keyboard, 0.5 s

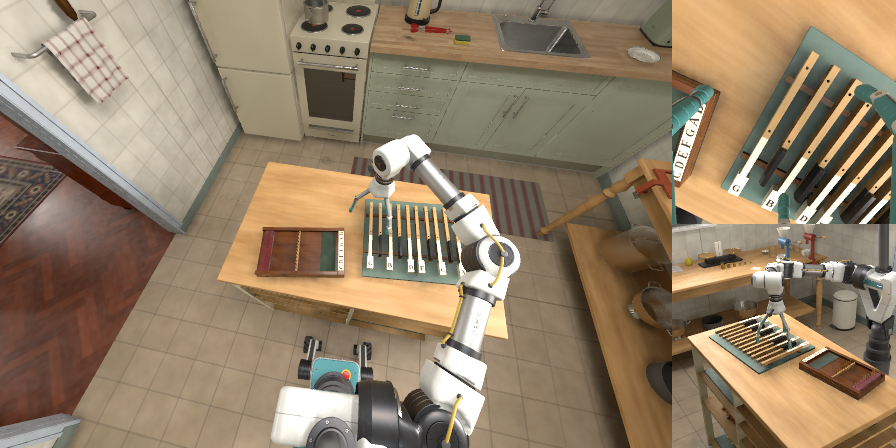R 148 784 474, 0 100 0, 100 0 -9, 174, tips 0 -93 200, 81 47 200, -81 47 200. Base. Camera 909, 0 88 47, 100 0 0

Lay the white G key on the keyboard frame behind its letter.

> f10 x44 thumb 0 20 0 index -17 -9 0 middle 17 -9 0
